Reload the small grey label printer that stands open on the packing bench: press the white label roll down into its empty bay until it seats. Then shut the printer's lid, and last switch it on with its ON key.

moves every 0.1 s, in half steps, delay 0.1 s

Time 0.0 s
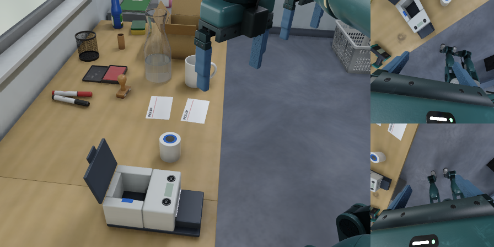C539 R572583446500600500578500562110e639541478 L518571370500600499579501562110e549524302

hold
L496512506504500502500
L491530517508498505494
L484550527515496511500
L477568538521494514495
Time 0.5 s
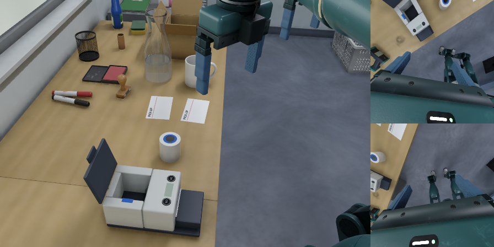C539 R572584446500600500578501562110e639541478 L516577373495600505578501563104e548527301

L473582546527494518500
L470590550530494520495
L468592555532494522500
L468592559532494522495
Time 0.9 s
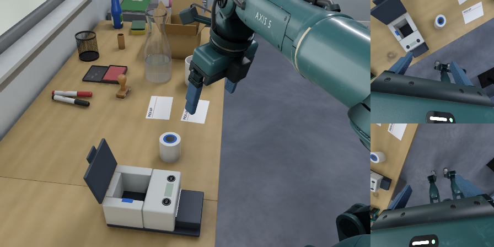C539 R572583446500600500578501562110e639541478 L511593382483596522575498566094e545535299

L467588561532494522500
L463584563532492520497
L466576559521492510500
L472564548504490498497
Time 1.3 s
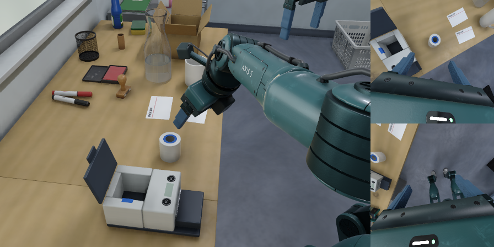C539 R572583446500600500578501562110e639541478 L503612395468586540572495569086e538545301

L471556538489486489500
L475552534481484481500e465680569
L479548534476486478497e473650592
L479546538474486476500e478606606
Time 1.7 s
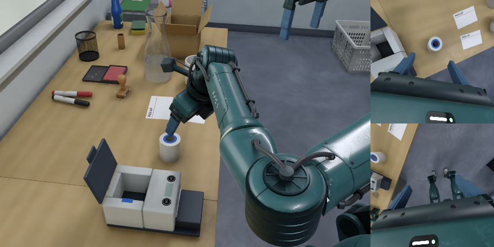C539 R572583446500600500578500562110e639541478 L498625402474592530564493577080e529576311

L477546538474486476497
L477544540476486478500
L479540536478486480500
L482532529481488481500
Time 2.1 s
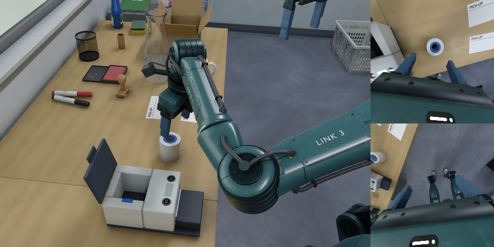C539 R572584446500600500578500562110e639541479 L494635410490599511555497584077e525594334

L486522523485492487497
L491514517491494493500
L495510508496496496500
L496504502498498498500
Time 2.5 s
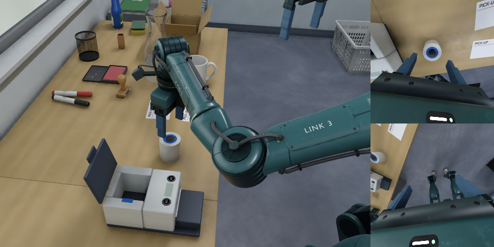C539 R572584446500600500578501562110e639541479 L491640415500600500549500587074e525597349

L498502502
hold
hold
hold
L502516498
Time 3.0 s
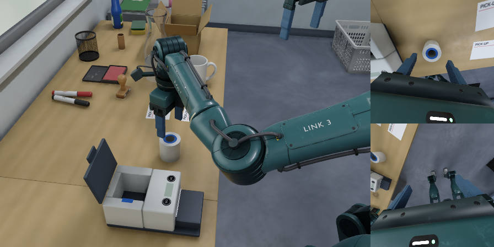C539 R572583446500600500578501562110e639541479 L491640415500600500549500587074e525597350

L502532498
L502542498
L502546500
L502542500
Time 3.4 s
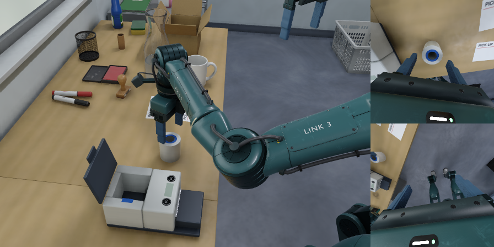C539 R572583446500600500578501562110e639541478 L491645415500600500549500587074e525599349

L500534500
L500524500
L500516500
L500508500
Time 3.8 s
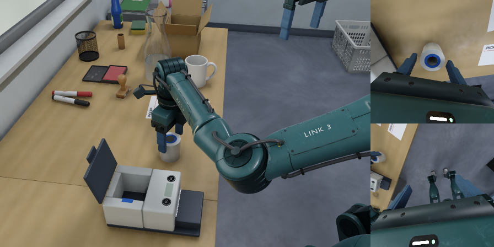C539 R572584446500600500578501562110e639541479 L492653414500600500549500587074e527601349

hold
hold
L500500502500500498481
hold
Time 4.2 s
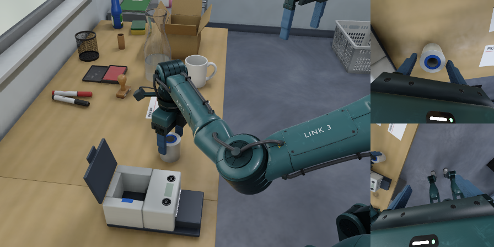C539 R572583446500600500578501562110e639541479 L492654414500600500549500587074e527601349

hold
hold
hold
hold
L502496498502500506497
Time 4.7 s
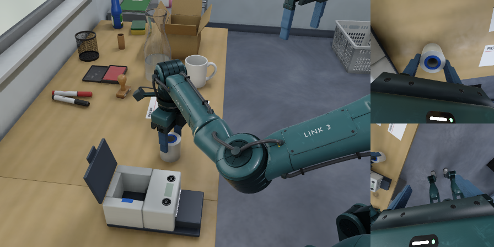C539 R572583446500600500578501562110e639541479 L492654415501600500549500587058e527601349

L506492496509498515500
L508490495514498523500
L506492496516500529500
L504494498519500533500
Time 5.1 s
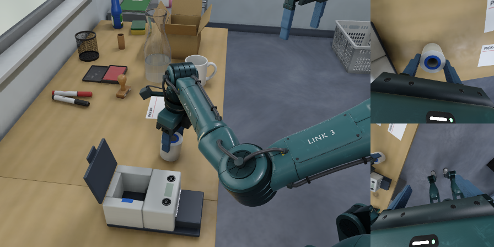C539 R572583446500600500578501562110e639541479 L492653414488599507548500587058e527602343

L504496500521500533500
L504496500521500533500
L504498498521500533500
L504500498521500533500
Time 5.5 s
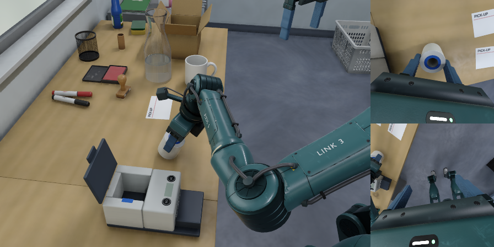C539 R572584446500600500578501562110e639541479 L493652414460589522549500587058e530601329

L504502500519500533500
L508504497514500523500
L512508495504500506500
L513510491495500490500
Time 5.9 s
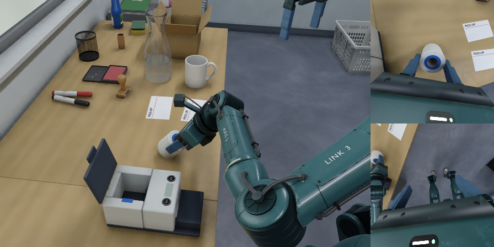C539 R572583446500600500578501562110e639541479 L494652413446579530549500587058e533602323

L519514490486500475500
L521518488481500467500
L521520488479502464500
L519522486477502464500
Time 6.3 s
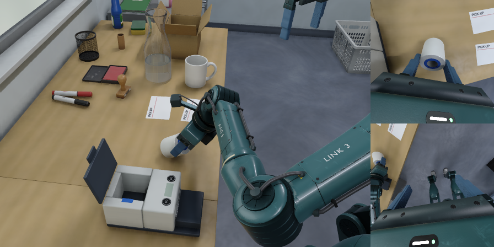C539 R572583446500600500578501562110e639541479 L497654411460589522549500587058e532601325

L517524489477500464500
L515526491477500464500
L515526493479502464500
L513522493482502469500
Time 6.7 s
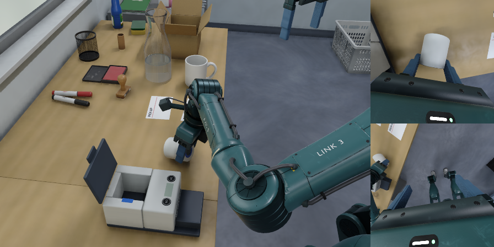C539 R572584446500600500578501562110e639541479 L501658409485599508549500587058e530603332

L508518495486500477500
L504512498491500485508
L502506498
hold
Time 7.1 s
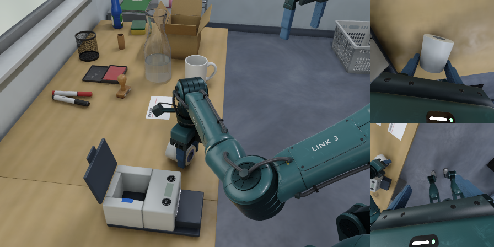C539 R572584446500600500578501562110e639541478 L503661408500600500549500587066e530604339

hold
L498490500500500500508
L496474502
L490458507
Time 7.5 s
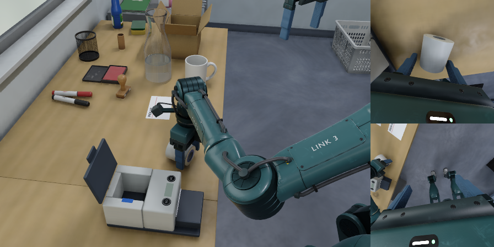C539 R572583446500600500578501562110e639541479 L503660408500600500549500587074e529604339

L481448510
L475448512
L477456514
L483472509500480500503e491488515
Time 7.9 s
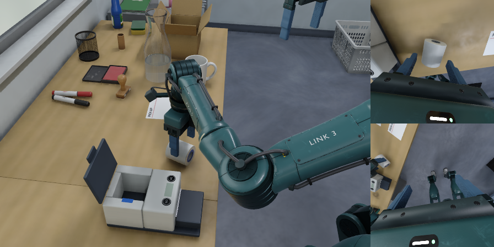C539 R572583446500600500578500562110e639541478 L499650410501600500549500587074e527601341

L492488505500448500500
L498496500500418500500
L500500500500400498500
L500500500500392498500
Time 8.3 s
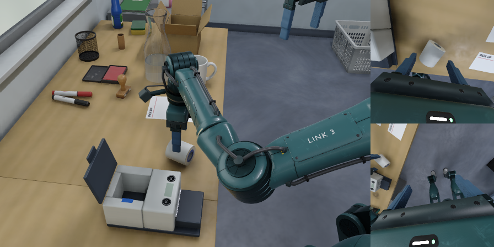C539 R572583446500600500578501562110e639541478 L497647411500600500508500600077e527601343

L500502500502390498500
L500500500502394498500
L498500500500400498500
L500500502500418500500
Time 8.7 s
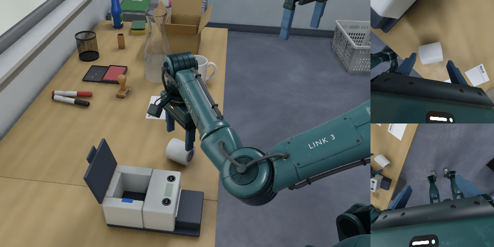C539 R572583446500600500578501562110e639541478 L497647411501600500435500576077e529605345

L500500502500448500500e504506502
L500500500500474500500
L500500498500490500500
hold
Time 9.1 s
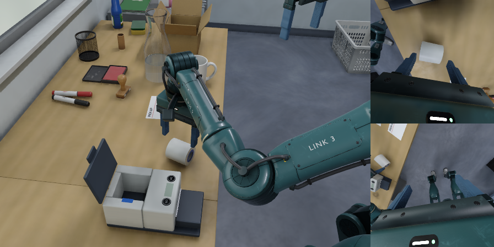C539 R572583446500600500578501562110e639541478 L497647411500600500413500549077e530607346

L500500500
hold
L502506500
L504516498
L504522498
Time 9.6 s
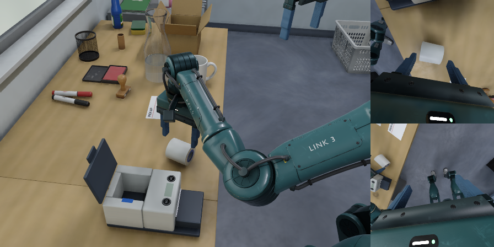C539 R572583446500600500578501562110e639541478 L498649411500600500413500549077e531608346

L502520500
L502516500
L502512500
L500508500
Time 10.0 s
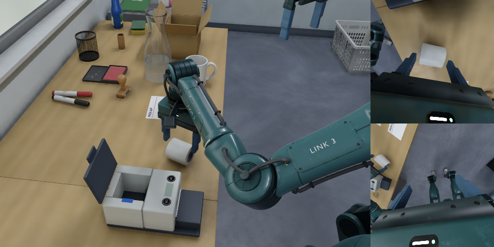C539 R572583446500600500578501562110e639541478 L498652411500600500413500549077e531609345

hold
hold
L500500500500500500479
hold
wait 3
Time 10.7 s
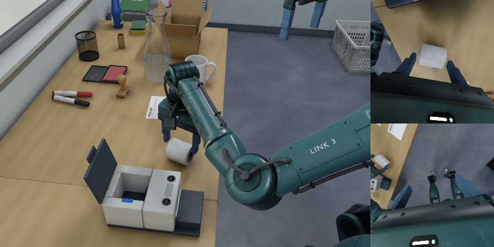C539 R572583446500600500578501562110e639541478 L498653411500600500413500549073e532609345

hold
hold
hold
L500496500
L500486498500506500500
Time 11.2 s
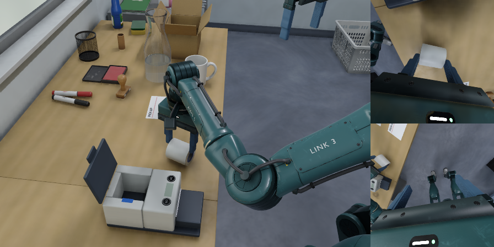C539 R572583446500600500578501562110e639541478 L498653411500600500413500549062e532609345

L498472496500514500500
L497458492500524500500
L497450484500530500500
L492444475500534500500e480464475
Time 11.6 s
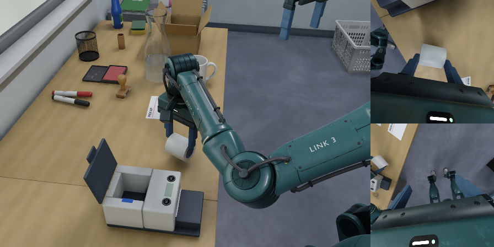C539 R572584446500600500578501562110e639541478 L498646410500600500420500560062e530607345

L490442469498536500500e475448466
L487444463498538500500
L485448461500538500500e485452461
L480460455500538500500e489452457
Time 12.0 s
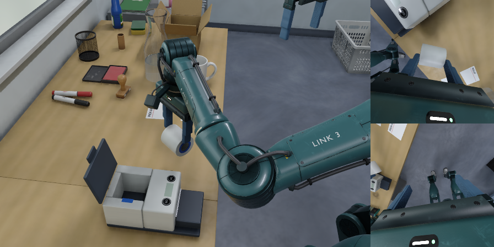C539 R572583446500600500578501562110e639541478 L495634403500600500439500579062e526598338

L474470452500538500500e493458458
L470482448500538500500
L466492446498536500500
L464498445498536500500
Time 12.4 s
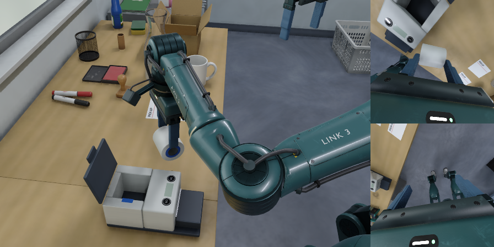C539 R572584446500600500578501562110e639541478 L490628392501600500463500593062e524589329

L461500443500536502500
L461502441500538502500
L461502441500538500500
L466502448498532500500
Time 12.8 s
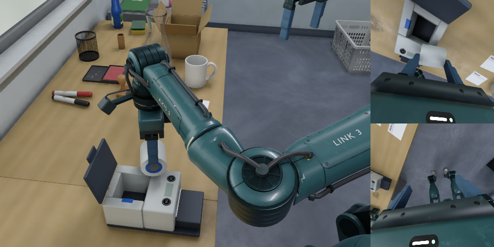C539 R572583446500600500578501562110e639541478 L482628380500600500490500599062e526584321

L471502456498526502500
L477502468500522502500
L484500477500516500500
L491500487500508500500
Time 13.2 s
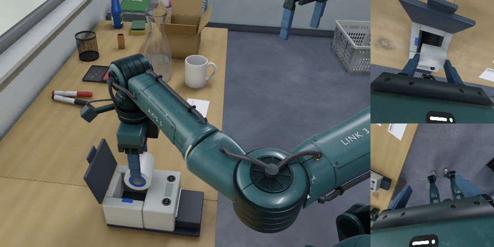C539 R572583446500600500578501562110e639541478 L476629372500600500509500600062e527580317

L498500494500504500500
L500500498
hold
hold
L488510497
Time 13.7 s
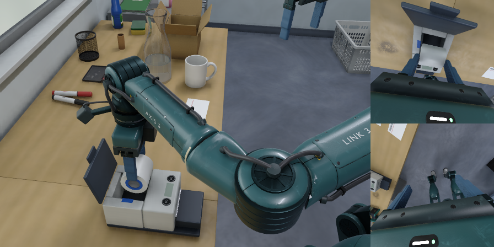C539 R572583446500600500578501562110e639541478 L475629370500600500512500599062e527580316

L477522494500498500500
L481532493
L490538497
L496540500
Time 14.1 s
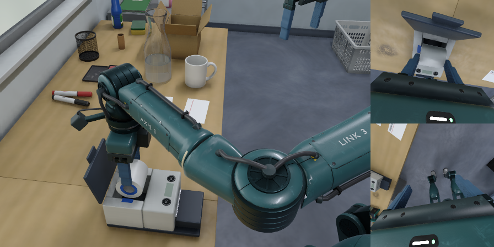C539 R572584446500600500578500562110e639541478 L472633369500600500511500599062e526582318

L500540500
L500534500
L500526500
L500516500
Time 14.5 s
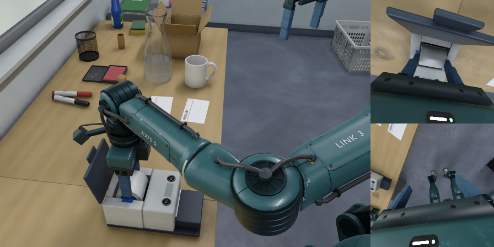C539 R572584446500600500578501562110e639541478 L472641369500600500511500599062e527584319

L500508500500500500510
L500504500500500500504
hold
hold
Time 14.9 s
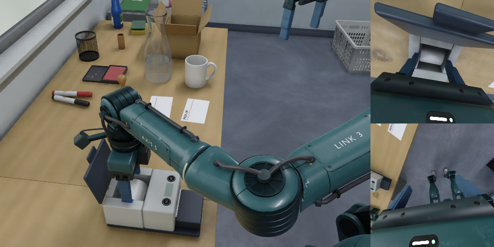C539 R572583446500600500578501562110e639541478 L472644369500600500511500599066e527585319

L500498500500500500496
hold
L500494500500500500474
hold
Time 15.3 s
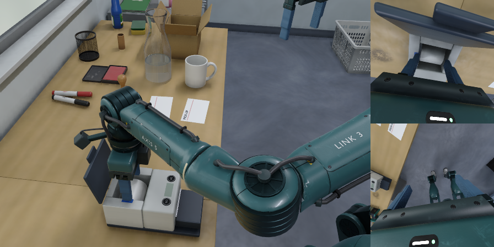C539 R572584446500600500578501562110e639541478 L472643369500600500511500599062e527585319

hold
hold
L500502500500500500496
L500508500
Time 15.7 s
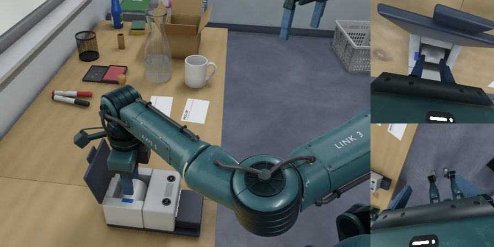C539 R572584446500600500578501562110e639541478 L472643369500600500511500599036e527585319

L500514500500500500496
L500516500
L500516500500500500497
L500514500
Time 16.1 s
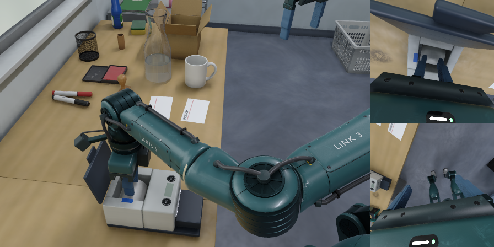C539 R572584446500600500578501562110e639541478 L472645369500600500511500599028e527586319

L500510500
hold
hold
L500488500500500500496
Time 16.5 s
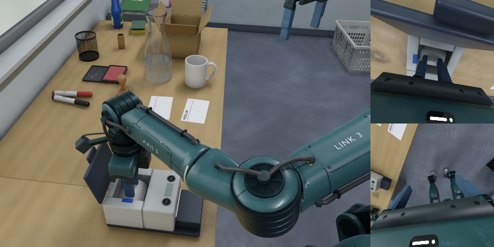C539 R573583446500600500578501562110e639541478 L472646369500600500511500599025e527586319

L496466498500500500488
L481438493502500504500
L469422486503500508494
L456414481501500510500
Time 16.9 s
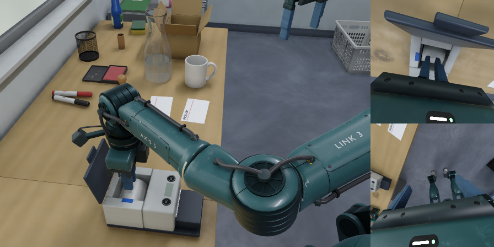C539 R572584446500600500578500562110e639541478 L470640368499600500511500599013e527584319

L444414478501500512495
L430428479501500512500
L422448482501500508500
L421482490498500504500
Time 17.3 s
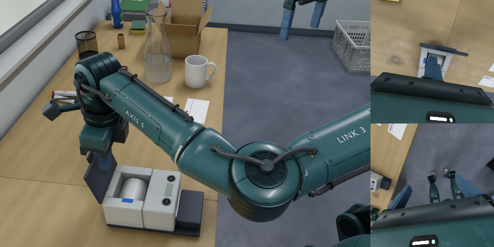C539 R572583446500600500578501562110e639541478 L457621364491600502511499599000e523580325

L431510495
L466532497
L500542496
L534530495
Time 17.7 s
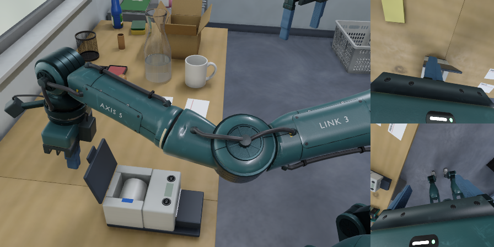C539 R572584446500600500578501562110e639541478 L447623362491600501511500599000e521580335

L554512494500500498500
L566504493500500494500e521486430
L568512493499500492500e521476434
L564522493501500492500e520480444
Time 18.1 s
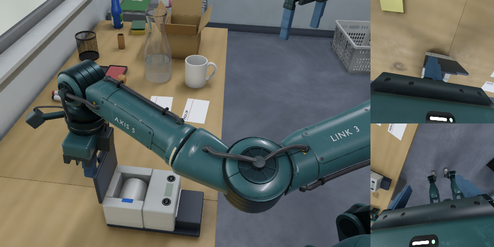C539 R572583446500600500578501562110e639541478 L456626361491600500511501599000e524581323

L560532493501500490500e517482457
L552540494499500490500
L542546495499500490500
L530546498
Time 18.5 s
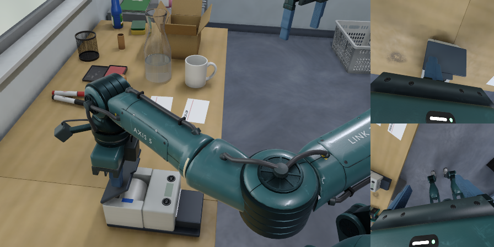C539 R572584446500600500578501562110e639541478 L468632360496600500511501599000e528577313

L518542499500500496500
L510530499500500496500
L504518500
L502510500
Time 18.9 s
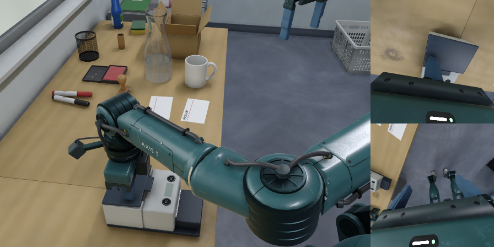C539 R572583446500600500578501562110e639541478 L472641359500600500511500599000e529577312

L502504500
L502494500500500500500
L506482498
L526476496
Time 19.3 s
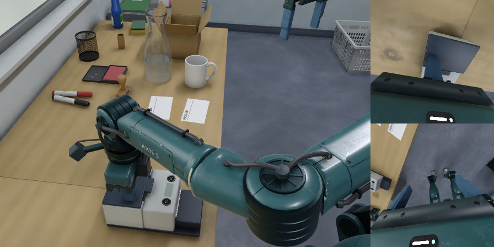C539 R572584446500600500578500562110e639541478 L473641359500600500511500599000e529576311

L552482496
L568494497
L572504496500498498500
L560506495
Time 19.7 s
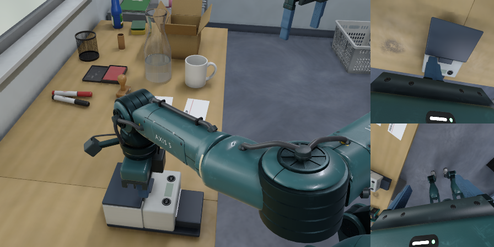C539 R572583446500600500578500562110e639541478 L481637359499600500511501599000e531565306

L542504497
L524502498
L512502499
hold
